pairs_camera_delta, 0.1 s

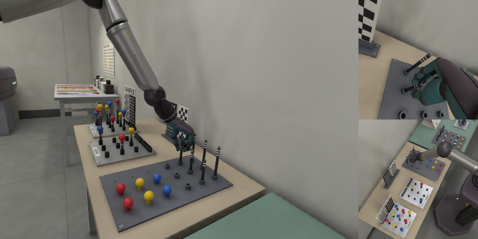R 8 113 724, -7 96 27, 97 1 23, 7, tips 15 35 124, 24 57 126, 6 57 125, -10 40 66, -21 39 60. Base. Camera 1208, 8 -96 -27

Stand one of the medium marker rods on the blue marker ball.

position x=+0 y=+0 z=+0 rotation rx=+0.1 ry=+0.0 rz=-0.1 grip=-7 thumb thumb_x=+0 thumb_y=+5 thumb_z=+0 index index_x=+0 index_y=-6 index_z=-1 middle middle_x=+0 middle_y=-5 middle_z=+0 ring ring_x=+0 ring_y=+1 ring_z=+0 little little_x=+0 little_y=+1 little_z=+0 | base forward=+0 left=+0 turn_left=+0.0
